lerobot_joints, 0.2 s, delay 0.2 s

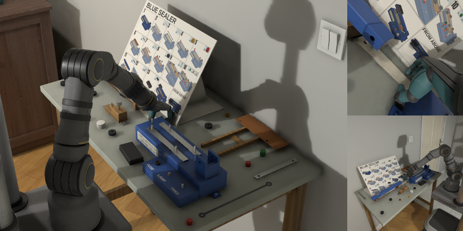R joints -42 22 -6 110 -52 28 80, 471 234 -2, 1 -5 -100, 100 -1 1, 18, tips 13 18 91, 14 61 91, 5 37 62. Torso joints 418. Base. Camera -328 -1074 1018, 46 71 -54, 84 -54 0
{"j1.pos": -42.5, "j2.pos": 22.0, "j3.pos": -5.9, "j4.pos": 110.4, "j5.pos": -52.3, "j6.pos": 28.2, "j7.pos": 80.1, "grip.pos": 22, "thumb_x.pos": 13.5, "thumb_y.pos": 18.0, "thumb_z.pos": 90.6, "index_x.pos": 13.8, "index_y.pos": 60.8, "index_z.pos": 91.1, "middle_x.pos": 5.1, "middle_y.pos": 36.6, "middle_z.pos": 62.4, "t1.pos": 418.0, "forward.pos": 0.0, "left.pos": 0.0, "turn_left.pos": 0.0}

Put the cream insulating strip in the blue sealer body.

{"j1.pos": -42.5, "j2.pos": 22.2, "j3.pos": -5.9, "j4.pos": 110.5, "j5.pos": -52.3, "j6.pos": 28.1, "j7.pos": 80.3, "grip.pos": 13, "thumb_x.pos": 14.4, "thumb_y.pos": 23.0, "thumb_z.pos": 90.6, "index_x.pos": 15.0, "index_y.pos": 55.2, "index_z.pos": 91.2, "middle_x.pos": 5.1, "middle_y.pos": 36.7, "middle_z.pos": 62.4, "t1.pos": 417.8, "forward.pos": -0.1, "left.pos": 0.0, "turn_left.pos": 0.0}
